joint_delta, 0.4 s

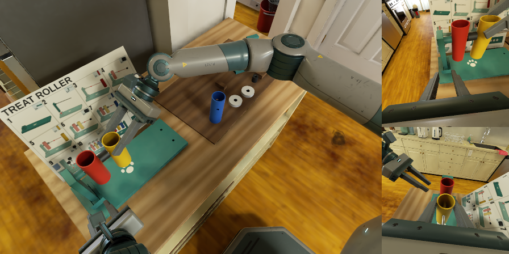R joints 88 11 -89 66 -54 48 -48, 725 179 1064, 1 81 -59, 100 -2 -1, 49. L joints 28 39 -16 133 -151 97 36, 627 314 988, 74 -1 -67, -1 -100 0, 40. Torso joints 714. Base. Camera 358 244 1623, 37 -40 -84, -73 -68 0

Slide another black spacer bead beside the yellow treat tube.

R509503493502511500498515 L501500500501501501500500 B500500500
